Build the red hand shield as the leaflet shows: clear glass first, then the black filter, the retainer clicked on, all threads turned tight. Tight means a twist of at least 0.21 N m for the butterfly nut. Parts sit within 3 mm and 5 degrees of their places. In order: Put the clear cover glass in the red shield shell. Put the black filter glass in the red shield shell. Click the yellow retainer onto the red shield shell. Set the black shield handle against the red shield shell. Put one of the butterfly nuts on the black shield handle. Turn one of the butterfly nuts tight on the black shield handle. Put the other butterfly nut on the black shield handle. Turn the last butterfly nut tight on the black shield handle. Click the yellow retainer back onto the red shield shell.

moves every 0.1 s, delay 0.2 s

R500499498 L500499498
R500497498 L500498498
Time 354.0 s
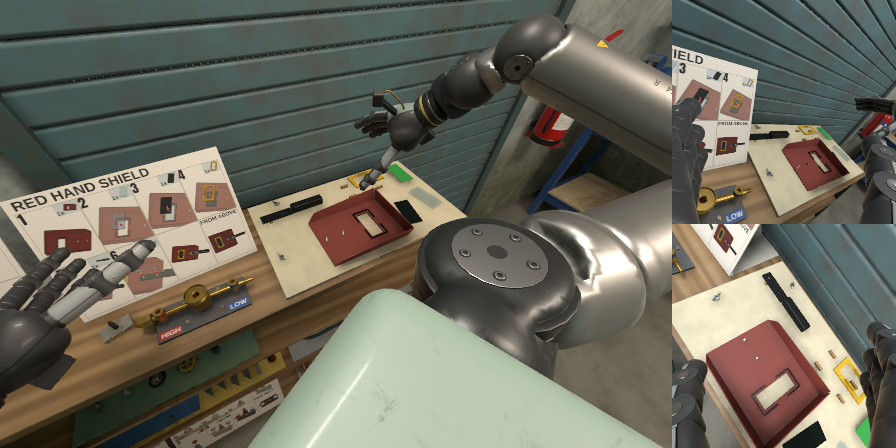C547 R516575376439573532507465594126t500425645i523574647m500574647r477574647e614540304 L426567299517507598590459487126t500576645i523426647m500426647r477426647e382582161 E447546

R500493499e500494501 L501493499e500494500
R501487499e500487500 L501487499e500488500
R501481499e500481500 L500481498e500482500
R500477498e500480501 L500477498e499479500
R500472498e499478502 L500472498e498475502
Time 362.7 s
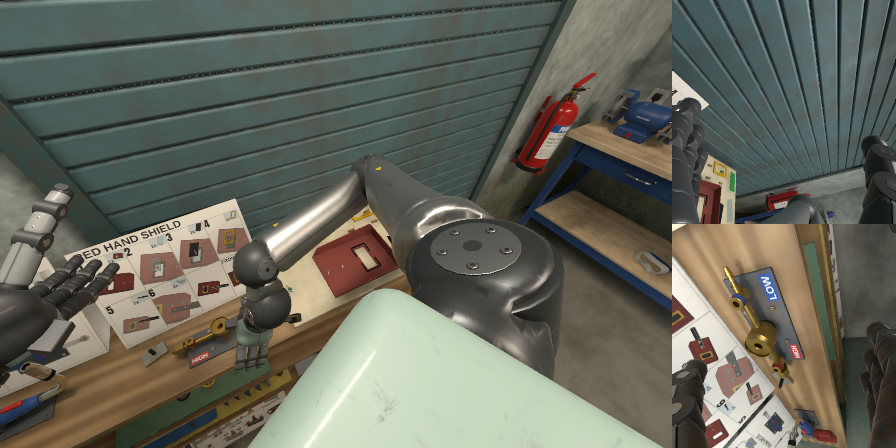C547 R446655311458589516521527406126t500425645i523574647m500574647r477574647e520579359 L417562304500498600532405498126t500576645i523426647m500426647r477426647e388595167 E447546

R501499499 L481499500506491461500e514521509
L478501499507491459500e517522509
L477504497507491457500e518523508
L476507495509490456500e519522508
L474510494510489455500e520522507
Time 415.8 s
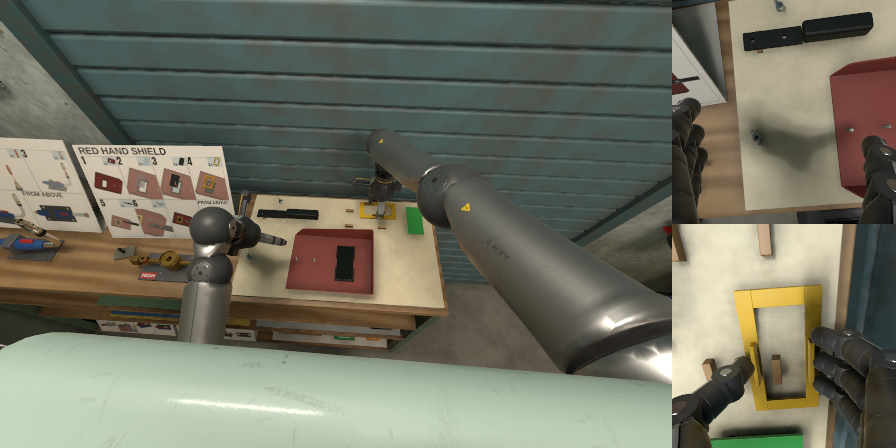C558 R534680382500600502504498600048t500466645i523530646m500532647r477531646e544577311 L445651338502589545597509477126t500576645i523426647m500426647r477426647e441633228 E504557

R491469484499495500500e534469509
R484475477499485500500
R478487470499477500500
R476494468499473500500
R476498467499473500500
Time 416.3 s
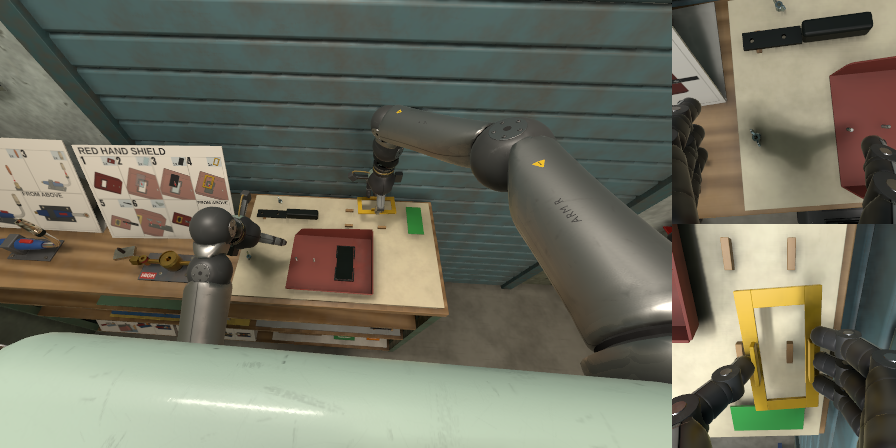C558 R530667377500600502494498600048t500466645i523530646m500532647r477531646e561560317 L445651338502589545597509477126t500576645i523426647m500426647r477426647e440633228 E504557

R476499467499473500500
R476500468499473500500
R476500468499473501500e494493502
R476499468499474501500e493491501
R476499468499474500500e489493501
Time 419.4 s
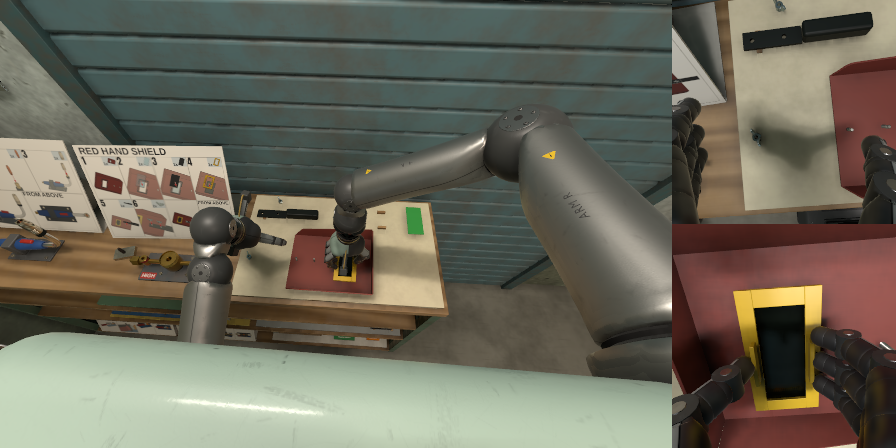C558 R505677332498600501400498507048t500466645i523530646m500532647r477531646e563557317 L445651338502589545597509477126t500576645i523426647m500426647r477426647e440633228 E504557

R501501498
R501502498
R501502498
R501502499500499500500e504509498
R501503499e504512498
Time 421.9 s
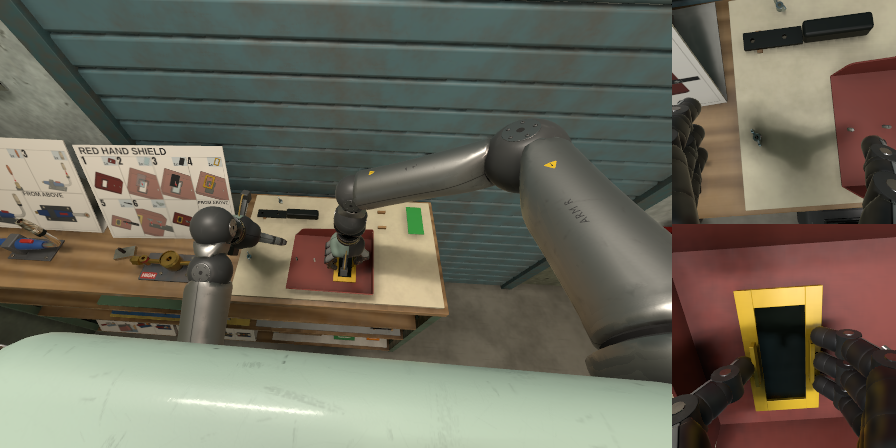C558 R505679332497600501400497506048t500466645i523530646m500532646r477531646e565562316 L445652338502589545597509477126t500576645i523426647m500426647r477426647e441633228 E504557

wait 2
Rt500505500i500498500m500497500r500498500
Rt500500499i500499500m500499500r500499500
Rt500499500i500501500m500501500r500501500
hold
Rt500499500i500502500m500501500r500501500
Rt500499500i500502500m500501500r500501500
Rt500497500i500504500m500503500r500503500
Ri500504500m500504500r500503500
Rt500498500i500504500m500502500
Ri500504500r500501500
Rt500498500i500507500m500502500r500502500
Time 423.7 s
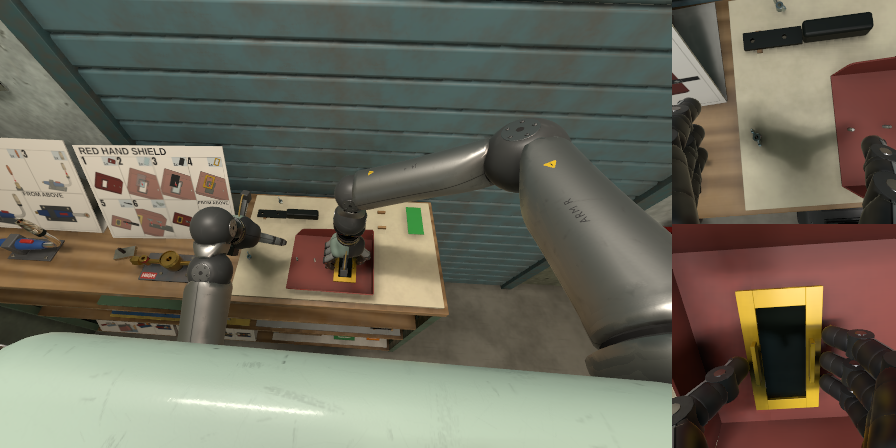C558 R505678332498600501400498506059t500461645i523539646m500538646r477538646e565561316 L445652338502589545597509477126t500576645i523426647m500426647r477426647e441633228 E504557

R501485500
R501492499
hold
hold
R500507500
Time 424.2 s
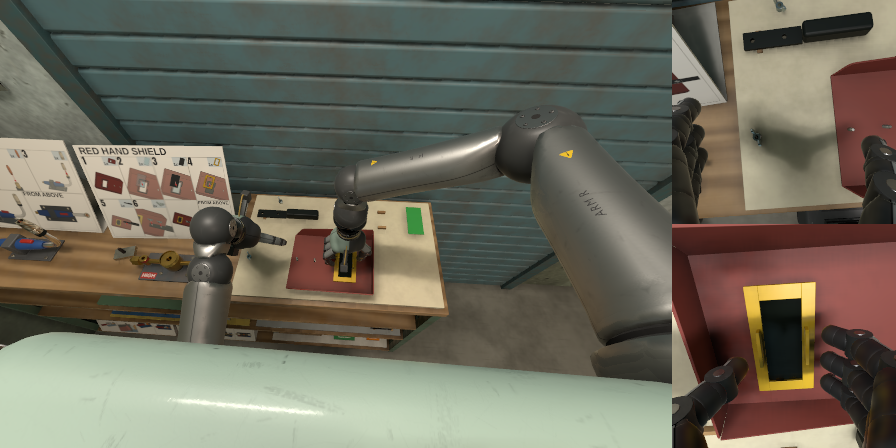C558 R506672332498600501400498506060t500461645i523539647m500538646r477538646e567557317 L445652338502589545597509477126t500576645i523426647m500426647r477426647e440633228 E504557

R500514500
R501516500
R501514500e496507499
R502509499
R504504498
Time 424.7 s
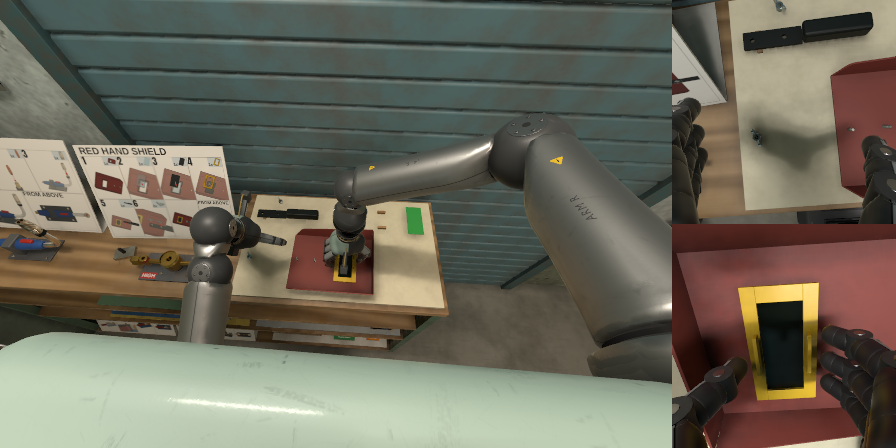C558 R505677333498600501400498506060t500461645i523539647m500538646r477538646e565561317 L445652338502589545597509477126t500576645i523426647m500426647r477426647e441633228 E504557

R506501498
R507500498
R507500498
R508500499
R506500499
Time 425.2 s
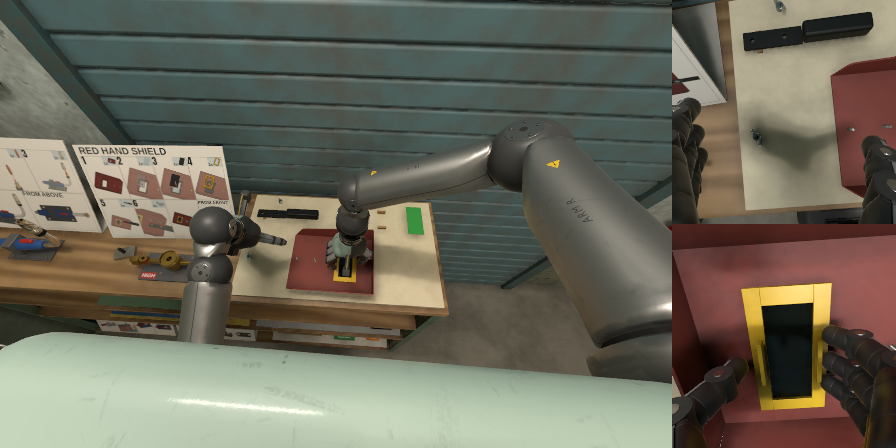C558 R507679333498600501400498506061t500461645i523539647m500539647r477539646e566562316 L445651338502589545597509477126t500576645i523426647m500426647r477426647e441633228 E504557

R505499499i500498499
R502496499m500498500
R499491499
R497483499i500499500
R497478499
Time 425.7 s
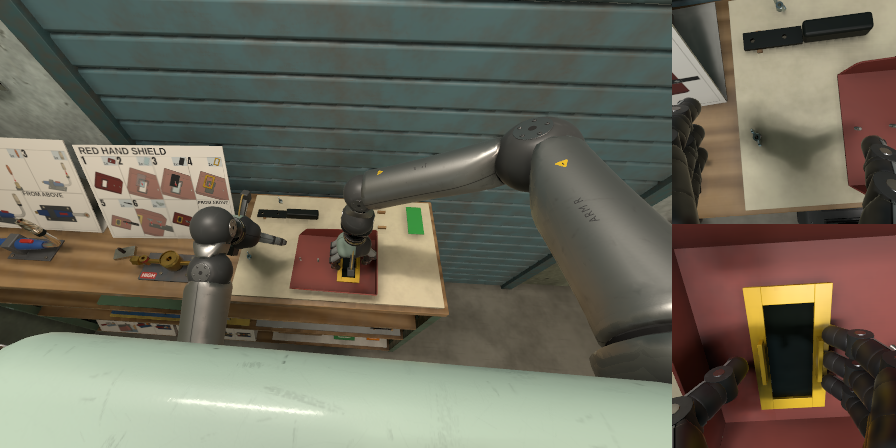C558 R510679332498600501400498506061t500461645i523539646m500539647r477539646e568561316 L445651338502589545597509477126t500576645i523426647m500426647r477426647e441633228 E504557

R499484499m500501500
R500494499i500501500
hold
hold
hold
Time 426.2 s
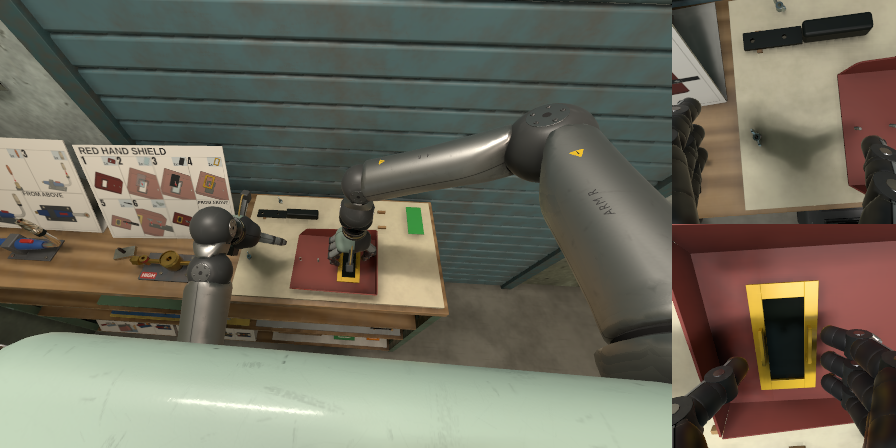C558 R509672333498600502400498506060t500461645i523538646m500538647r477539646e569557317 L445651338502589545597509477126t500576645i523426647m500426647r477426647e440633228 E504557

hold
L502495503499505502500t500496500i500504500m500504500r500504500
L504493507499511505500t500493500i500507500m500507500r500507500
L507497512498514506500t500490500i500510500m500510500r500509500
L508502516498514506500t500490500i500510500m500510500r500510500
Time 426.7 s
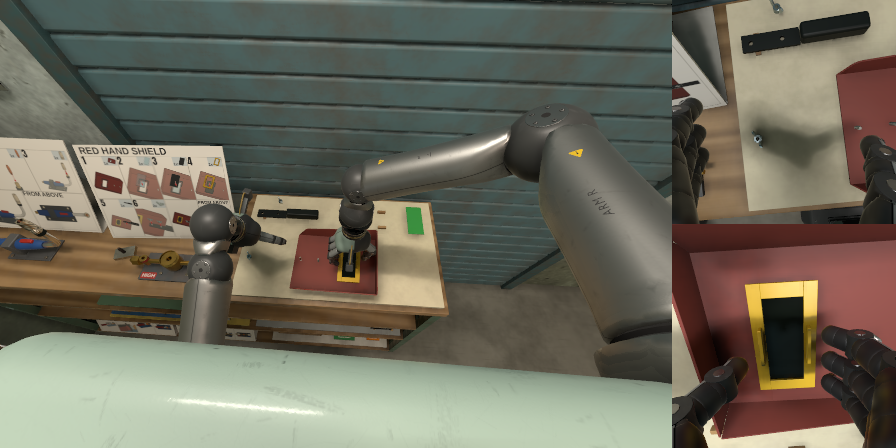C558 R509672333498600501400498506061t500461645i523539646m500539647r477539646e569557317 L446650339502590544595511472126t500573645i523429647m500429647r477429647e441633230 E504557

L509505517498515506500t500491500i500510500m500510500r500510500
L509506516499515506500t500492500i500510500m500510500r500511500
L509506516499515506500t500494500i500511500m500511500r500511500
L509507516499515506500t500494500i500511500m500511500r500511500
L509507516498515505500t500493500i500511500m500511500r500511500
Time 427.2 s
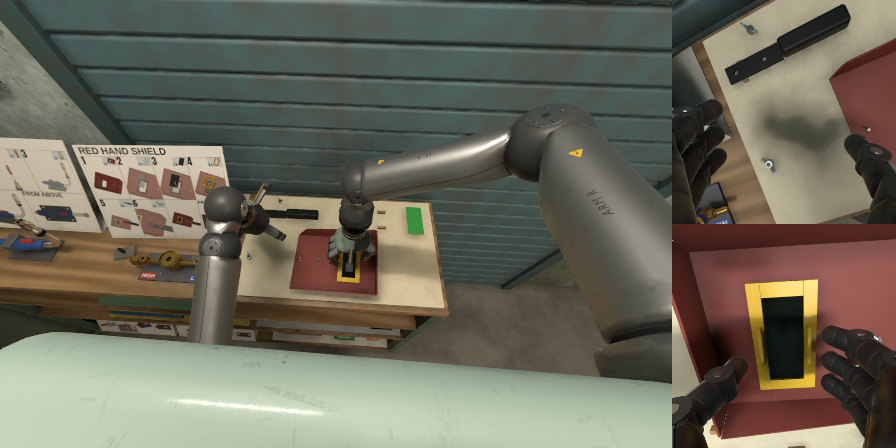C558 R509672332498600501400498506061t500461645i523539646m500539647r477539646e569557316 L450653348504591540582520447098t500560646i523444647m500444647r477444647e443634240 E504557

L509507516498515505500t500492499i500511500m500511500r500511500
L509507516498515505500t500492499i500511500m500511500r500511500
L508507516498515505500t500491500i500512500m500512500r500512500
L508506516498515505500t500490500i500505500m500505500r500505500
L508506516497515504500t500490500i500505500m500505500r500505500
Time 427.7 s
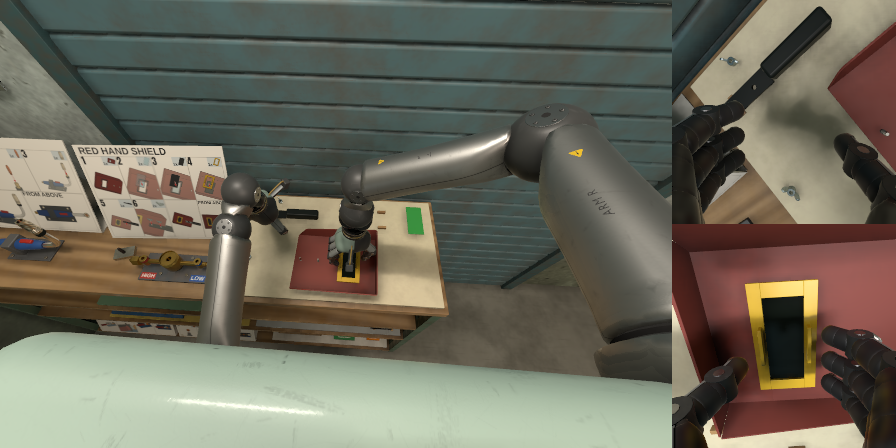C558 R509672332498600501400498506061t500461645i523539646m500539647r477539646e569557316 L455657357505593535562525426072t500551645i523461647m500461647r477461647e446633250 E504557

L508506516497515503500t500490500
L509506516496515503500t500490500
L509507516496515504500t500497499i500503499m500503499r500503499
L508507516497515503500t500489498i500508499m500508499r500508499
L507507516497515502500t500498500i500501500m500501500r500501500
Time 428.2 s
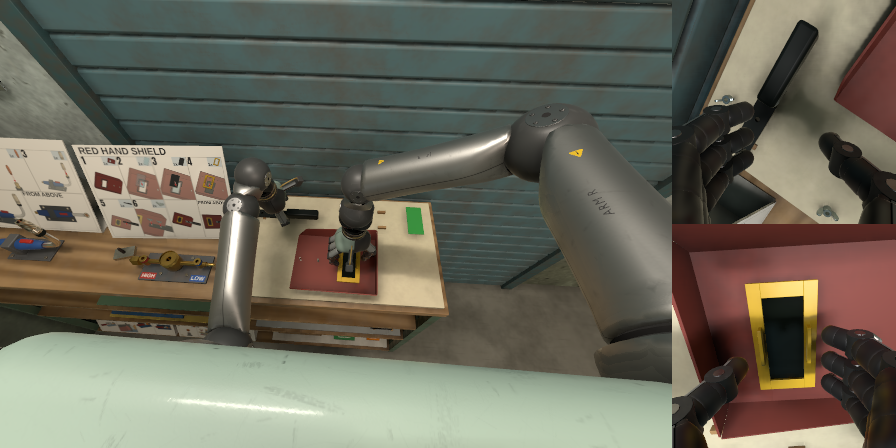C558 R509672332498600501400498506061t500461645i523539646m500539647r477539646e569557316 L459661366507596527536523410053t500537645i523467647m500467647r477467647e450631262 E504557

L508507515497515502500t500495500i500501500m500501500r500501500
L508507514497515502500t500501500i500497500m500497500r500497500
L507507513497514502500t500501500
L505508510498512501500i500498500m500498500r500498500
L503508506498510501500
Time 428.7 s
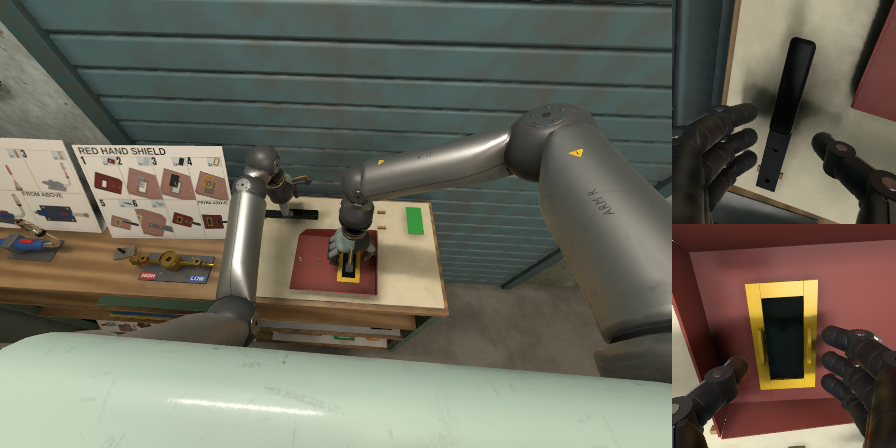C558 R509672332498600501400498506061t500461645i523539646m500539647r477539646e569557316 L463666375510598519508518402045t500533645i523470646m500470646r477470646e452626275 E504557

L501505501499506501500
hold
hold
hold
hold
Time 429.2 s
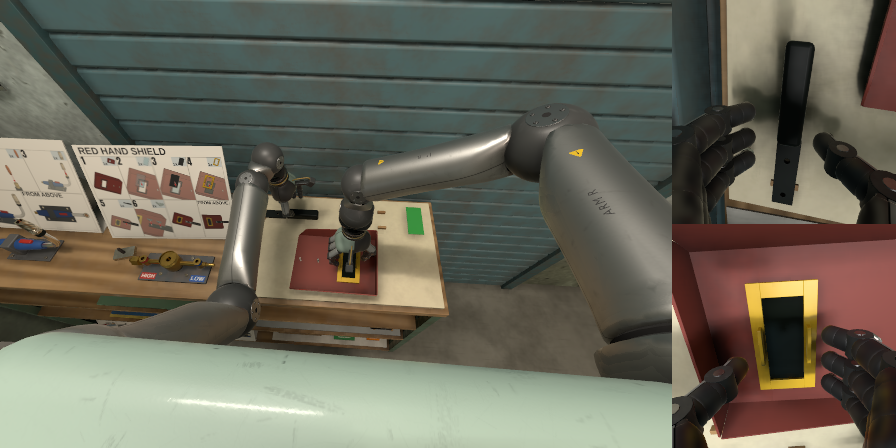C558 R509672332498600501400498506061t500461645i523539646m500539647r477539646e569557316 L464669377510598515496516401047t500534645i523468646m500468646r477468646e451623280 E504557

hold
L501499500
hold
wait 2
L501509498500501500500
L502519497
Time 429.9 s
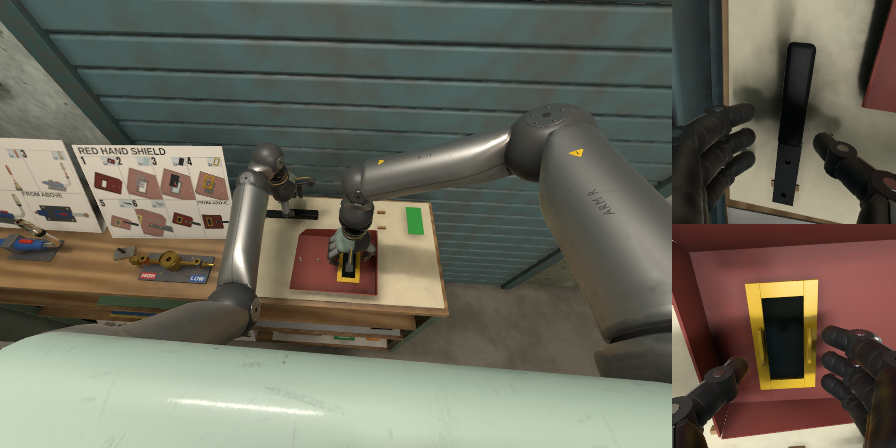C558 R509672332498600501400498506061t500461645i523539646m500539647r477539646e569557316 L465669377510598515496516401047t500534645i523468646m500468646r477468646e451623280 E504557

L502524496500502499500
L501521497
L500517498
L500512499
L501506498
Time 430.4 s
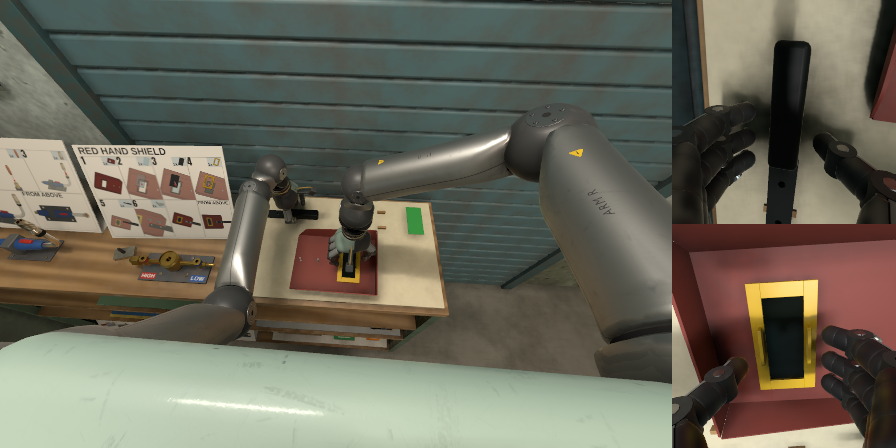C558 R509672332498600501400498506061t500461645i523539646m500539647r477539646e569557316 L465679377511598515494516401048t500534645i523468646m500468646r477468646e450624279 E504557

L500502498
hold
Lt500501501
hold
L500502499
Lt500499500i500501500m500501500r500501500
Lt500495500i500505500m500505500r500505500
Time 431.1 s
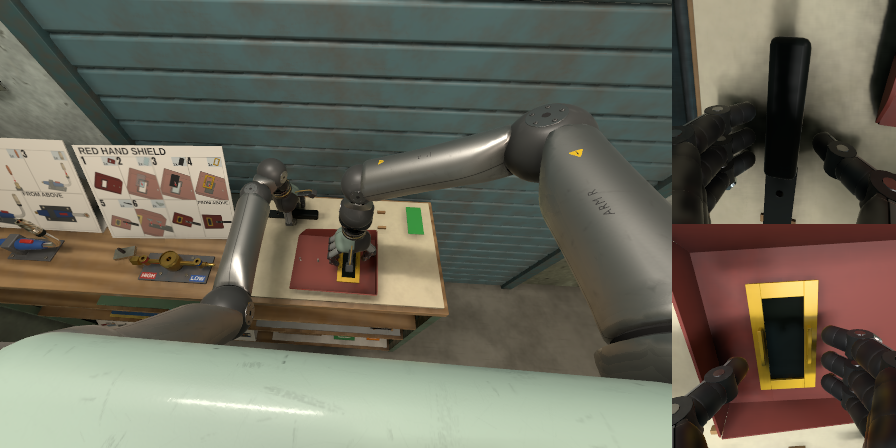C558 R509672332498600501400498506061t500461645i523539646m500539647r477539646e569557317 L465681377511598515494516401047t500533645i523468646m500468646r477468646e448624280 E504557

Lt500492500i500508500m500508500r500508500
Lt500489500i500511500m500511500r500511500
Lt500488500i500511500m500511500r500511500
Lt500488500i500504500m500504500r500504500
Lt500495500i500505500m500505500r500505500
Lt500497499i500502500m500502500r500502500
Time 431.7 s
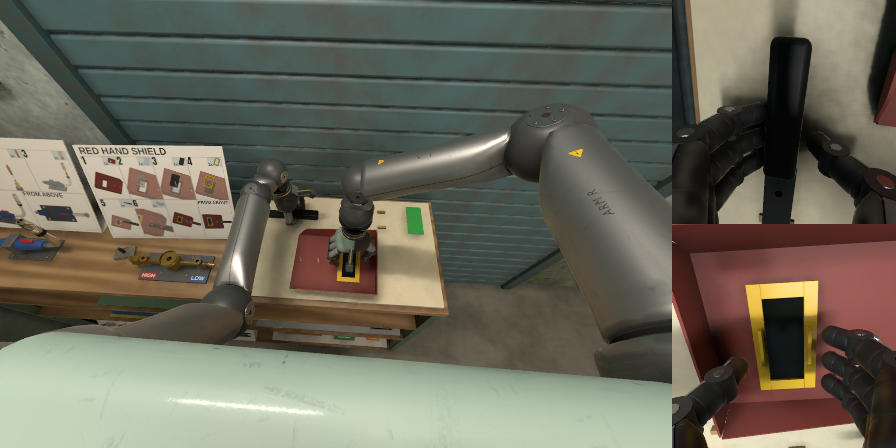C558 R509672333498600501400498506061t500461645i523539646m500539647r477539646e569557317 L465681377511598514494515401030t500526645i523479646m500479646r477479646e448624280 E504557

Lt500489496i500506498m500506498r500506498
Lt500481493i500509497m500509497r500509497
Lt500479491i500510496m500510496r500510496
Lt500479492i500511497m500511497r500510497
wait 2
R499499499 L499501500
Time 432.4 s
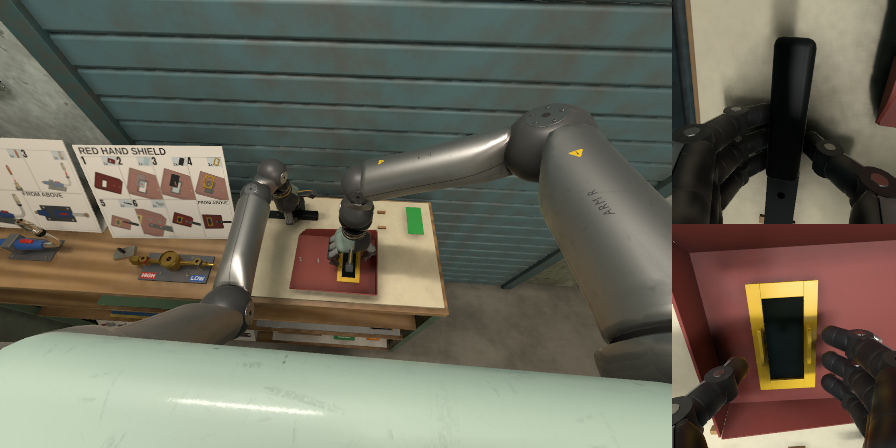C558 R509672332498600501400498506061t500461645i523539646m500539647r477539646e569557317 L465682377511598515494516401023t500522644i523482646m500482646r477482646e448624280 E504557

R497499499 L497501500 B500497500
R494500500 L494501500 B500494500
R492500500 L492501500 B500491500
R491500500 L490501500 B500489500
R489499500e487500501 L488501500 B500488500
R487499501e485500501 L487501500 B500486500
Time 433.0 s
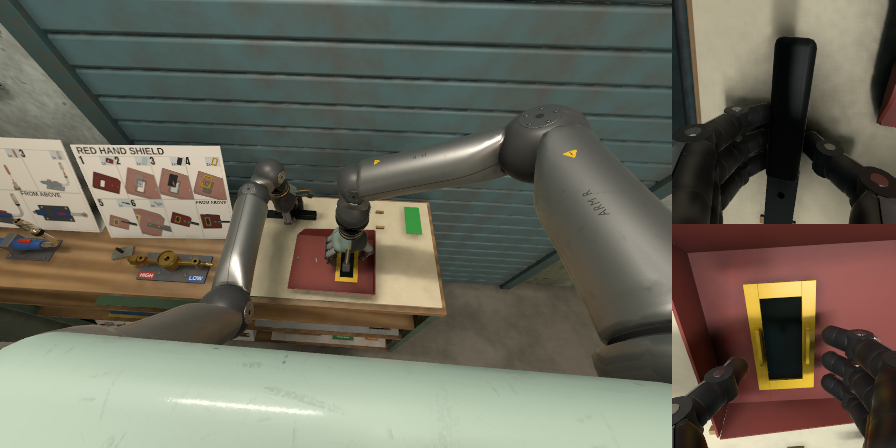C558 R506672333498600501400498506061t500461645i523539646m500539647r477539646e567557317 L463682377512598515494516401023t500522644i523482646m500482646r477482646e448624280 E504557

R486499501e487501500 L485501500 B500485500
R486500500e486503500 L486501500 B500485500
R487500500e486502500 L487501500 B500486500
R488500500 L488501500 B500487500
R490499500 L490501500 B500489499
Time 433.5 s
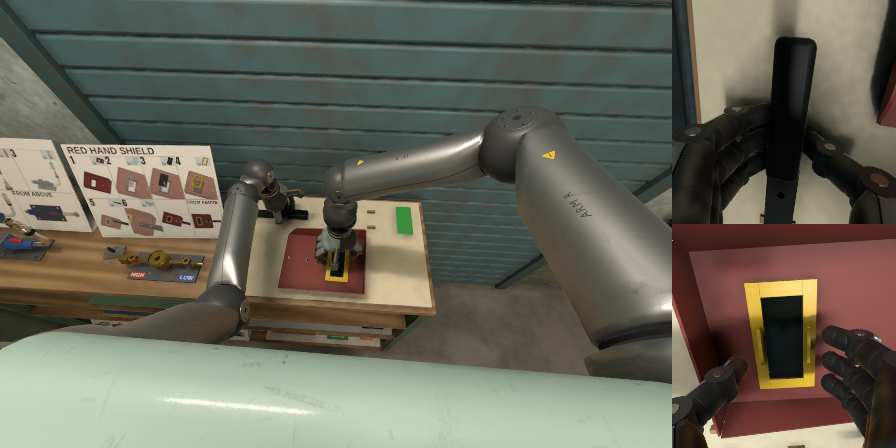C558 R499672333498600501400498506061t500461645i523539646m500539647r477539646e560558317 L456682378511598515494516401023t500522644i523482646m500482646r477482646e446624280 E504557

R492499500 L492501500 B500492499
R495499500 L496501500 B500494500
R497499499 L498501499
hold
hold
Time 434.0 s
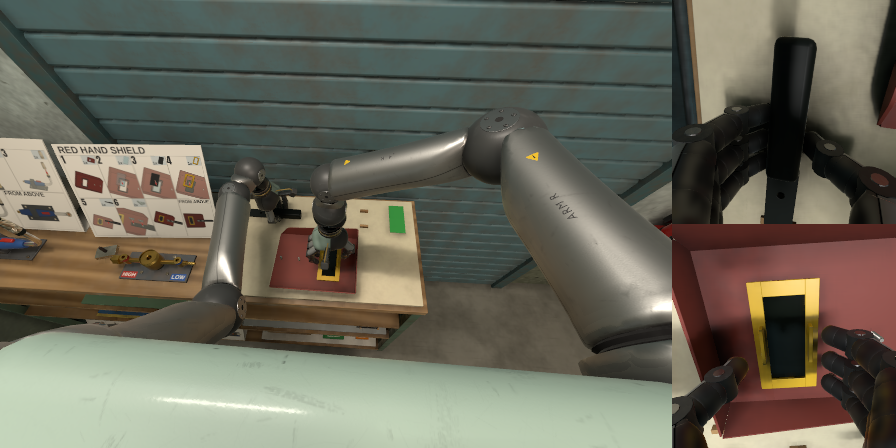C558 R494672334498600501400498506061t500461645i523539646m500539647r477539646e555558317 L450682378511598515494516401023t500522644i523482646m500482646r477482646e444624281 E504557

L500497499
L499488497
L499479496500498500500
L498480492498491499500
L496487488496482499500
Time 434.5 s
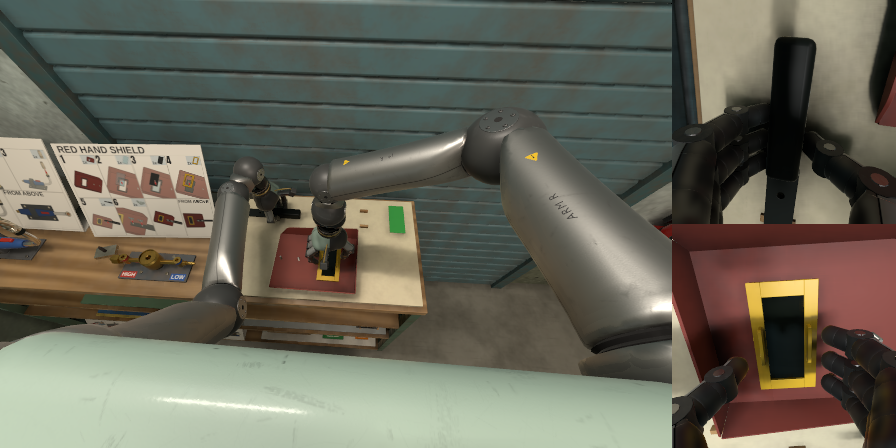C558 R494672333498600501400498506061t500461645i523539646m500539647r477539646e556558317 L450680378511598515494516401023t500522644i523482647m500482647r477482646e445624280 E504557

L496492488495475499500
L497496490495472499500
L496497491495471499500
L496498490495471499500
L496498489495471500500
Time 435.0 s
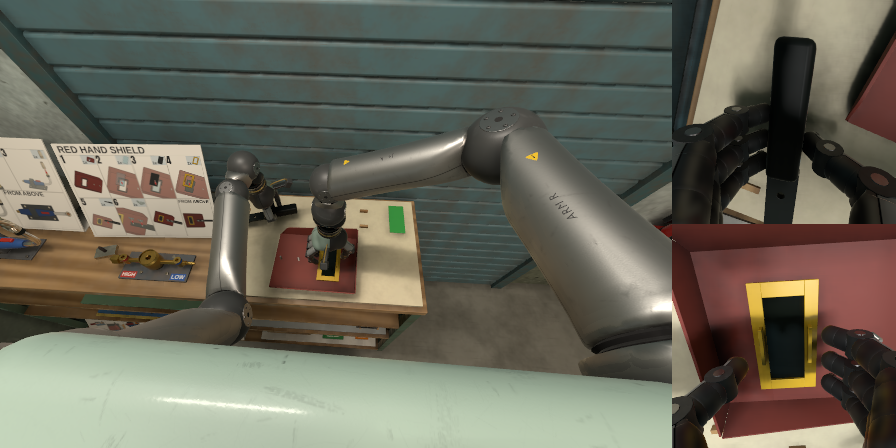C558 R494672333498600501400498506061t500461645i523539646m500539647r477539646e555558317 L448674373509599512529509405023t500522644i523482647m500482647r477482646e448625277 E504557

L496499489495472500500
L496499490496472500500
L497499490496471501500
L497499490496471501500
L496499490496471501500
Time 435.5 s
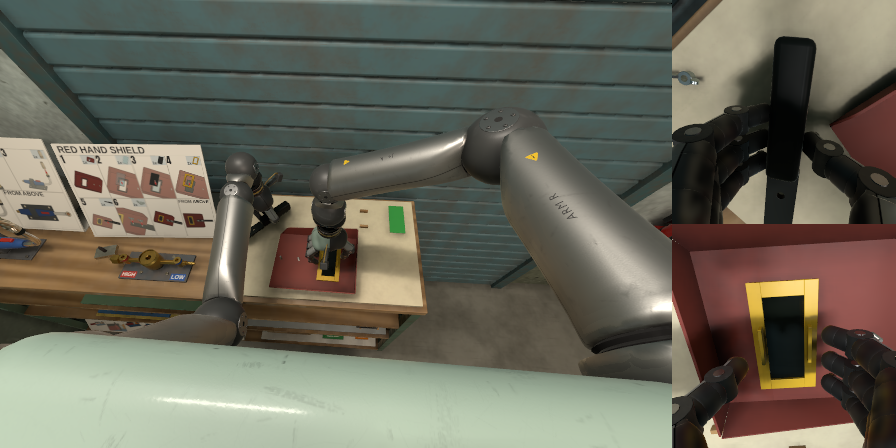C558 R494672333498600501400498506061t500461645i523539646m500539647r477539646e555558317 L446674368505600507574501433023t500522644i523482647m500482647r477482646e445627274 E504557

L496499490497471501500
L496498490497471502500
L496498490497472502500
L496499490497471502500
L496500490497471503500
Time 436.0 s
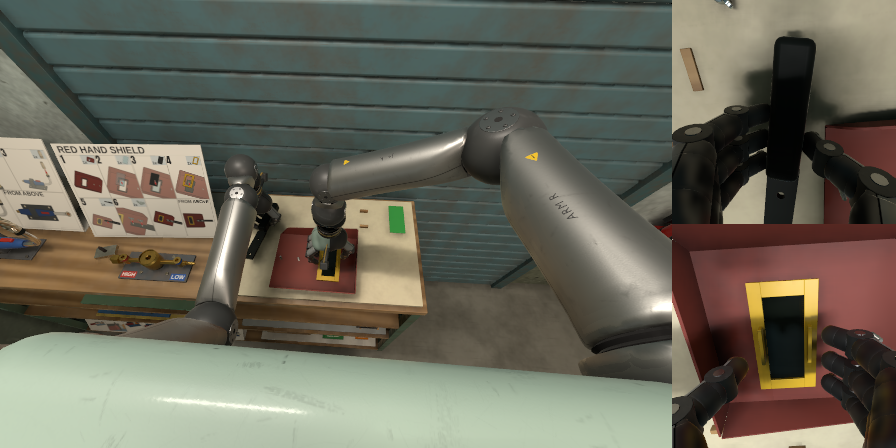C558 R494672333498600501400498506061t500461645i523539646m500539647r477539646e555558317 L443674363501600501598500481023t500522644i523482647m500482647r477482646e441627273 E504557

L497499490498471503500
L496499490498471503500t500481493i500512495m500511495r500511496
L497499489498471503500
L496498490499472504500
L496498490499472505500
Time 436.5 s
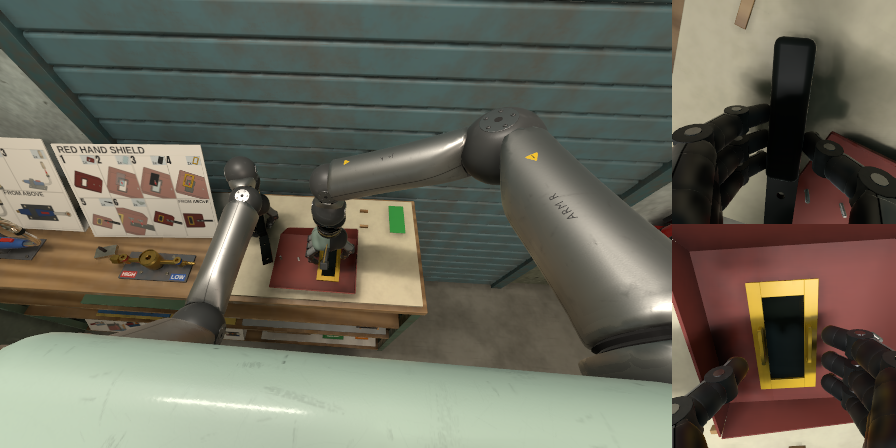C558 R494672333498600501400498506061t500461645i523539646m500539647r477539646e555558317 L441674358497600496594504535023t500522644i523482646m500482646r477482646e435627272 E504557

L496499490499471505500i500510497m500510497r500510497
L497499490499471504500e493498502
L497499490499471505500
L496499490499471505500
L496499490500471506500
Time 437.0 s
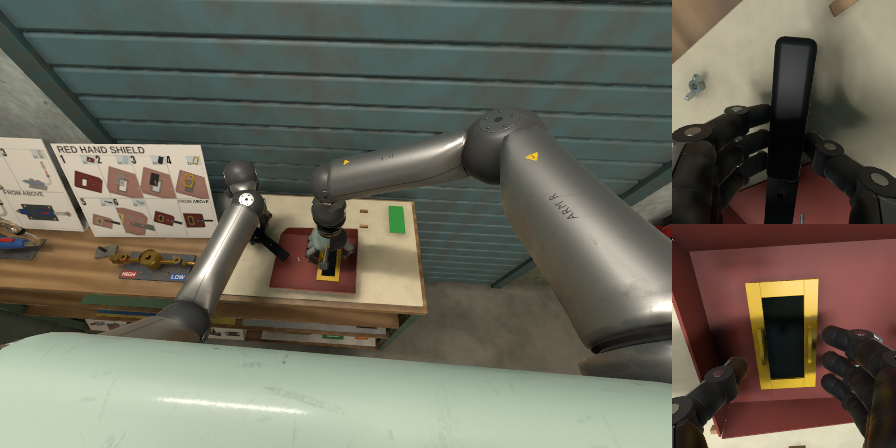C558 R494672333498600501400498506061t500461645i523539646m500539647r477539646e556558317 L439674353493599491562512578023t500523644i523482646m500482646r477482646e429626272 E504557

L496499490500473506500
L495501488500478505500
L495503487500484503500
L498503491500492502500
hold
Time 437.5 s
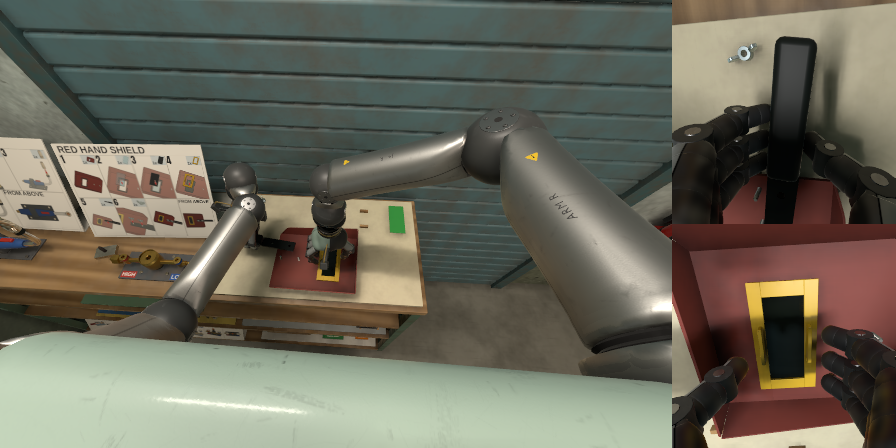C558 R494672333498600501400498506061t500461645i523539646m500539647r477539646e555558317 L436674348489598485515516597023t500523644i523482646m500482646r477482646e422625273 E504557

L501499499500500500500
L501498499
hold
L502498497e504502497
L508498491501500500500e506506489
L515497484501499500500e507508483
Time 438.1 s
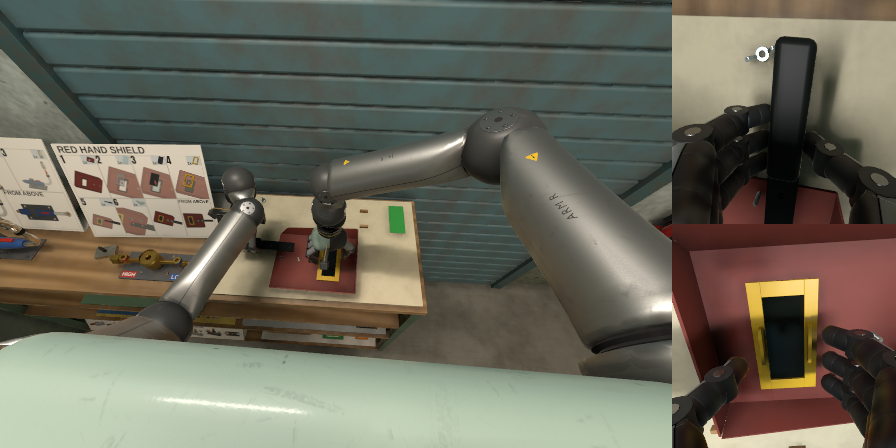C558 R494672333498600501400498506061t500461645i523539646m500539647r477539646e556558317 L435675345489598485508516598023t500523644i523482646m500482646r477482646e421625272 E504557

L518497481e507508482
L517499483501499500500e507506485
L512503488e506504490
L506506493
L503505496
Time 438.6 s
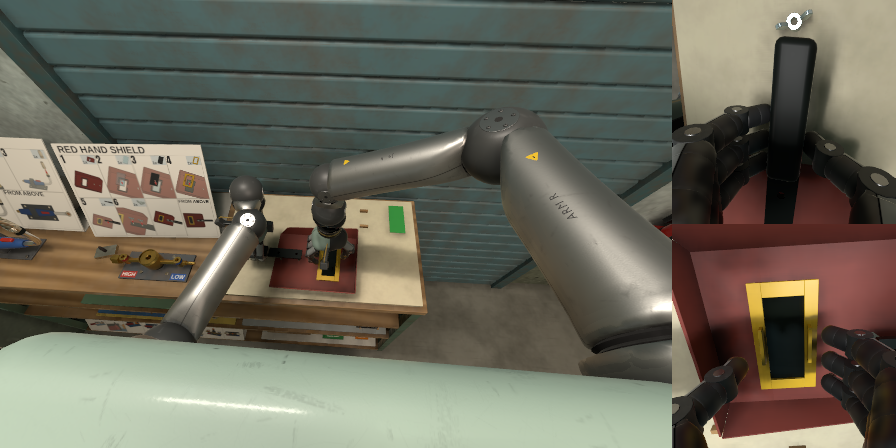C558 R494672334498600501400498506061t500461645i523539646m500539647r477539646e555558317 L442675338489598486506515599023t500523644i523482646m500482646r477482646e423629264 E504557

hold
hold
L501498499
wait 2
L501499499500500501500
L501500500
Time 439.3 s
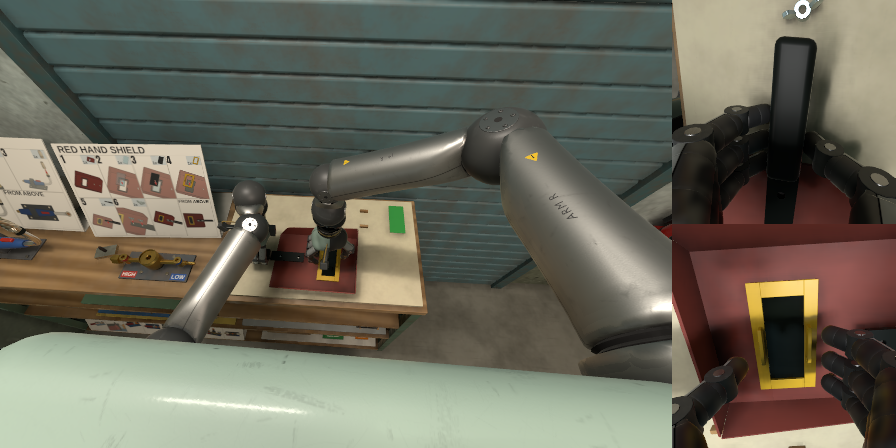C558 R494672333498600501400498506061t500461645i523539646m500539647r477539646e555558317 L443677337489598486506515599023t500523644i523482646m500482646r477482646e424629262 E504557

L500501500
L501502499
L501503499
L501503499
L501504499i500511495
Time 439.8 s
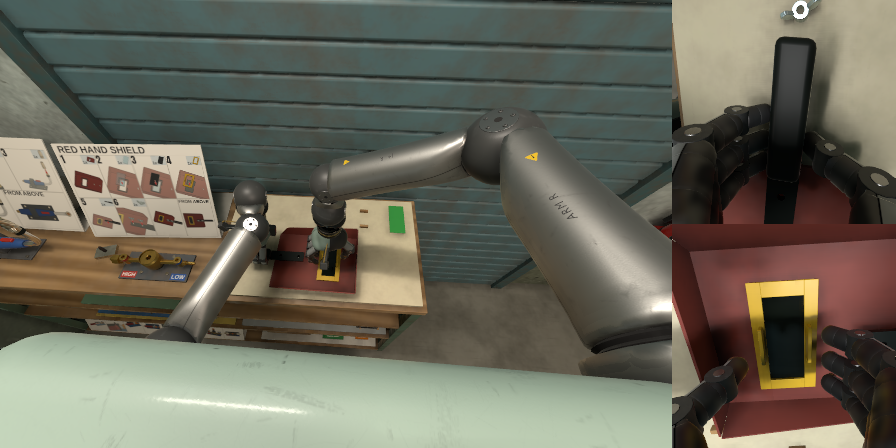C558 R494672333498600501400498506061t500461645i523539646m500539647r477539646e555558317 L443677337488598486506515599023t500523644i523482646m500482646r477483646e425629262 E504557

L501498499
L501495499
hold
hold
hold
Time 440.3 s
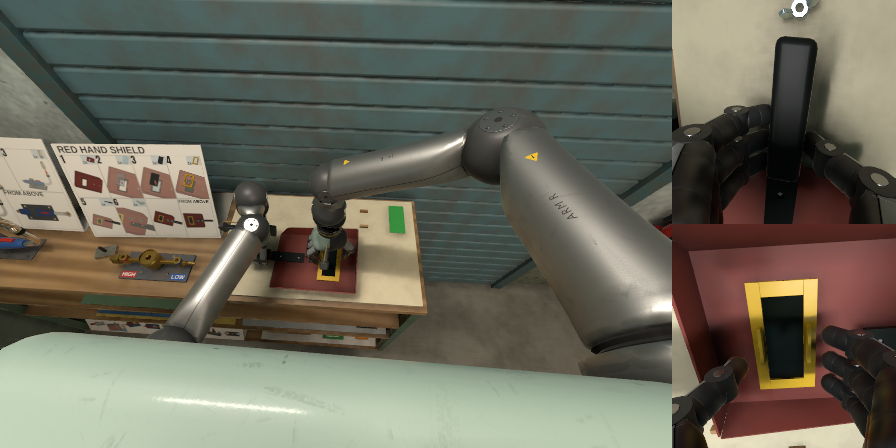C558 R494672333498600501400498506061t500461645i523539646m500539647r477539646e555558317 L443678337488598486506515599023t500523644i523483646m500482646r477482646e425629262 E504557

hold
L501490495500501500500
L501484489e506504488
L501490482e508507478
L500500477501500500500
L500502484
